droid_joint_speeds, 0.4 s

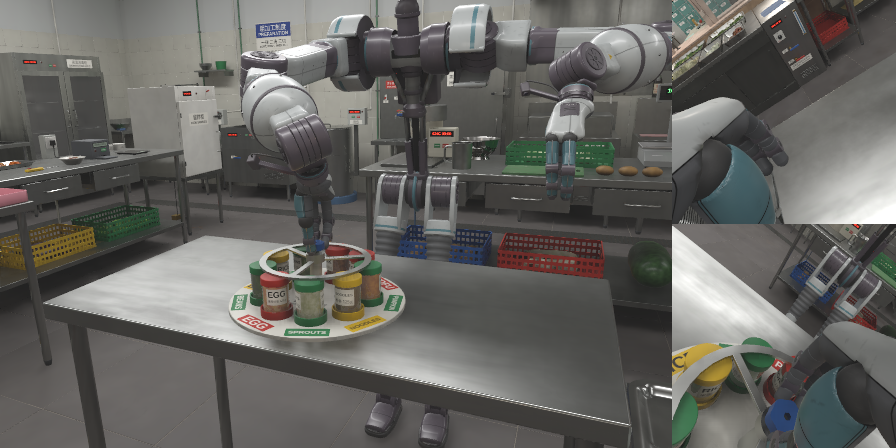R joints 96 9 -103 52 113 -104 -144, 724 -23 132, 1 -1 -100, -99 -13 -1, 28, tips 21 34 153, 30 84 154, 6 81 154. L joints 62 87 -58 123 57 -54 45, 578 440 249, 1 0 -100, -100 0 -1, 75, tips 21 -11 153, 30 -105 155, 6 -106 155. Torso joints 539. Base. Camera 1666 423 445, -89 -37 -25, -38 92 -3

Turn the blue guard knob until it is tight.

[-0.09, 0.44, 0.23, 0.39, 0.37, 0.85, 1.57, 0.89, 0.000, 0.000, 0.000, 0.000, 0.000, 0.000, 0.000, 0.000, 0.000, 0.00, 0.00, 0.00, 0.00, 0.00, 0.01, -0.01, 0.37, 0.000, 0.000, 0.000, 0.000, 0.000, 0.000, 0.000, 0.000, 0.000, 0.000, 0.000, 0.000, 0.000]
